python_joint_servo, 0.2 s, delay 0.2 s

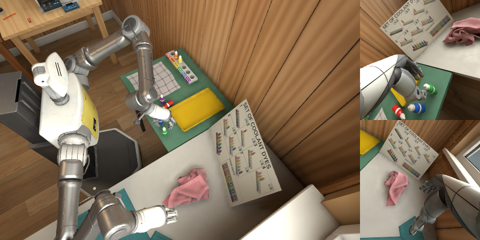R joints -21 83 67 124 96 -98 24, 377 -560 233, 0 0 -100, 100 0 0, 104, tips 9 -10 133, 25 112 135, 7 113 135, -11 113 131. L joints 116 29 -85 106 -103 73 -88, 477 -131 106, 0 0 -100, -96 27 0, 38, tips 14 -23 134, 26 -78 136, 6 -78 135, -11 -44 71. Torso joints 504. Base. Camera 444 -666 1154, 10 46 -88, 98 -22 0
right.servo_j([-0.363, 1.443, 1.162, 2.171, 1.676, -1.712, 0.427])
right.gripper.move(0.104)
right.move_thumb(0.009, -0.010, 0.133)
right.move_index(0.025, 0.112, 0.135)
right.move_middle(0.007, 0.113, 0.135)
right.move_ring(-0.011, 0.113, 0.131)
left.servo_j([2.031, 0.506, -1.481, 1.849, -1.792, 1.274, -1.543])
left.gripper.move(0.038)
left.move_thumb(0.014, -0.023, 0.134)
left.move_index(0.026, -0.078, 0.136)
left.move_middle(0.006, -0.078, 0.135)
left.move_ring(-0.011, -0.044, 0.071)
torso.move(0.504)
base.move(0.000, 0.000, 0.000)

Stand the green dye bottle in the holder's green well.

left.servo_j([1.991, 0.473, -1.515, 1.865, -1.860, 1.258, -1.489])
left.gripper.move(0.037)
left.move_thumb(0.014, -0.024, 0.134)
left.move_index(0.026, -0.076, 0.136)
